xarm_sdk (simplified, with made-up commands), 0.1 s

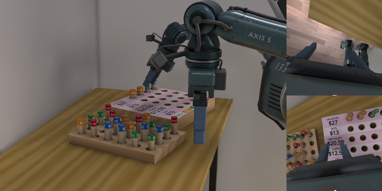R 512 -326 147, 45 -18 -87, -36 -93 1, 36. L 328 432 264, 0 0 -100, 0 -100 0, 110. Base. Camera 328 1312 583, 12 -95 -28, -99 -13 0
right.set_servo_cartesian([512.1, -326.4, 146.6, 179.7, -29.0, -20.7])
right.set_gripper_position(276)
left.set_servo_cartesian([327.9, 431.8, 264.3, 180.0, 0.0, 0.0])
left.set_gripper_position(850)
base.move(0.0, 0.0, 0.0)

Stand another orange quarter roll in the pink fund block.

right.set_servo_cartesian([509.8, -269.5, 147.0, 180.0, -29.1, -18.5])
left.set_servo_cartesian([327.9, 431.9, 264.4, 179.9, 0.0, -0.1])
base.move(-0.2, -0.1, 0.0)
